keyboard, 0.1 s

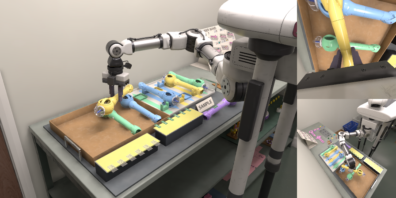R -148 530 1035, -3 100 -5, 92 0 -40, 29. Base. Camera 663, 0 46 89, 100 0 0

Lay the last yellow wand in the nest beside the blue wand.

> d20 w20 e9 x11
